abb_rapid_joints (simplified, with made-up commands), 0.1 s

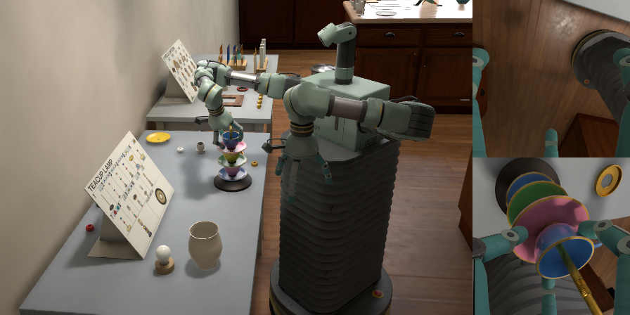R joints 104 58 -96 121 -114 135 0, 323 -300 945, -37 -10 -92, -89 -25 39, 69, tips 0 -38 146, 40 19 146, -41 19 146. L joints 122 42 -102 89 -110 124 -86, 503 258 1071, 0 0 -100, 0 -100 0, 142, tips 0 82 147, 71 -41 147, -71 -41 147. Torso joints 278. Base. Camera 1274 984 1704, -54 -70 -47, -78 62 -3
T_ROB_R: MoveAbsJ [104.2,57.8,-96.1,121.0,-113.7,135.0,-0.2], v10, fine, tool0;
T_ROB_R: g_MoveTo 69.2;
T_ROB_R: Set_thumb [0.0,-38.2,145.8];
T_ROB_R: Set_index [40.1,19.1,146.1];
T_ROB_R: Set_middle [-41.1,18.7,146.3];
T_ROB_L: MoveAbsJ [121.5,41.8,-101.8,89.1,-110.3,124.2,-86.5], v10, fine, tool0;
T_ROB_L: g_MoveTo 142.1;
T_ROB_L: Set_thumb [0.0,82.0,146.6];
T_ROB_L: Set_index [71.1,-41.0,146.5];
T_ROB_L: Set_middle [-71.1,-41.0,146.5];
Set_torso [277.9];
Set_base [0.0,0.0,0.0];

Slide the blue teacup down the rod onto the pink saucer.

T_ROB_R: MoveAbsJ [104.1,57.8,-96.1,121.1,-113.8,134.8,-0.2], v10, fine, tool0;
T_ROB_R: g_MoveTo 74.8;
T_ROB_R: Set_thumb [0.0,-49.2,146.8];
T_ROB_R: Set_index [42.1,24.1,147.1];
T_ROB_R: Set_middle [-42.1,23.7,147.3];
Set_base [0.2,0.1,0.0];
